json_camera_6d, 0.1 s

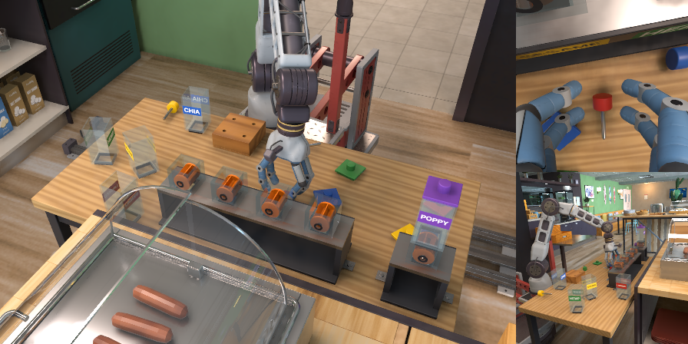R 58 36 1188, -8 84 54, -84 -35 42, 45, tips 18 -30 146, 18 31 147, -18 30 146, -18 -31 147. Base. Camera 865, -1 -76 -65
{"arm": {"position": [0.058, 0.036, 1.188], "rotation": [-0.535, 0.425, -0.730, -0.841, -0.346, 0.415], "gripper": 0.045, "thumb": [0.018, -0.030, 0.146], "index": [0.018, 0.031, 0.147], "middle": [-0.018, 0.030, 0.146], "ring": [-0.018, -0.031, 0.147]}, "base": [0.000, 0.000, 0.000]}

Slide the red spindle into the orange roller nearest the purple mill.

{"arm": {"position": [0.058, 0.046, 1.196], "rotation": [-0.529, 0.436, -0.728, -0.846, -0.340, 0.411], "gripper": 0.042, "thumb": [0.018, -0.029, 0.146], "index": [0.018, 0.027, 0.146], "middle": [-0.018, 0.028, 0.146], "ring": [-0.018, -0.027, 0.146]}, "base": [0.000, 0.000, 0.000]}
